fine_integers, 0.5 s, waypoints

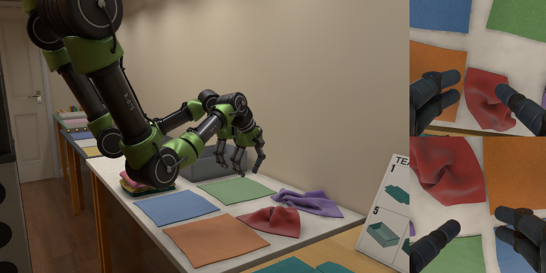R 603 -50 188, 0 7 -100, -100 8 1, 36, tips 0 -27 145, 12 26 147, -12 26 146. L 606 60 189, 0 -8 -100, 100 6 -1, 36, tips 0 27 146, 12 -26 147, -12 -26 147. Base. Camera -56 -921 538, 48 85 -21, 87 -50 -3
60292,-4967,18757,-21024,22752,821,3569,0,-2705,14544,1152,2585,14672,-1152,2562,14647,60607,5952,18851,21133,22509,-879,3565,0,2684,14577,1152,-2598,14672,-1151,-2584,14690,0,0,0

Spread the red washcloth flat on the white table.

61803,-8822,16750,-20627,23282,579,3842,0,-2759,14542,1151,2761,14673,-1151,2712,14647,61053,3868,16375,21347,22538,-680,3854,0,2834,14576,1151,-2724,14673,-1152,-2760,14691,-2,-30,-2
